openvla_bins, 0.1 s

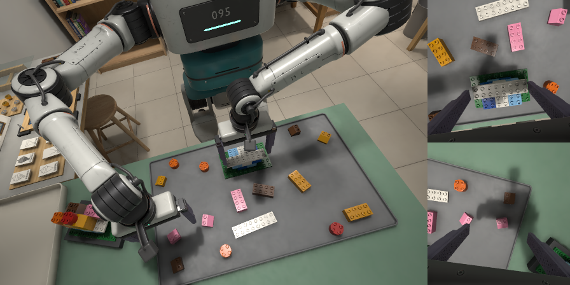R -121 224 585, 14 52 84, -93 35 -6, 128. L 100 38 689, 15 52 84, -96 26 1, 128. Base. Camera 1470, -15 -52 -84

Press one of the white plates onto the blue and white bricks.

147 127 130 128 128 128 255 145 127 122 127 126 124 175 128 128 128
